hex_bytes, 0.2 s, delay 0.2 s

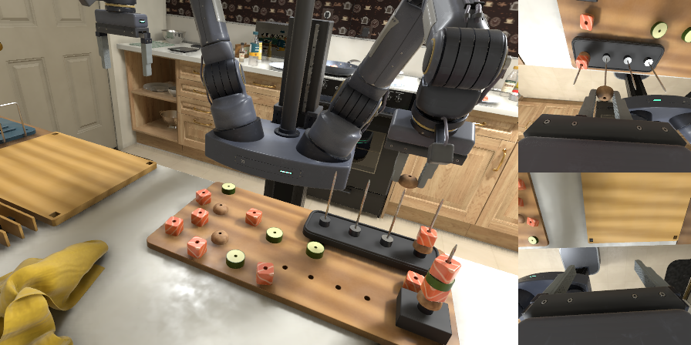R -311 159 801, 0 100 0, -94 0 34, 110. L 286 237 484, 16 92 37, -92 0 40, 31. Base. Camera 421, 4 46 88, 100 -9 0

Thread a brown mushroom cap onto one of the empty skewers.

8008008008008008000008117F582C800800800BBD800800800
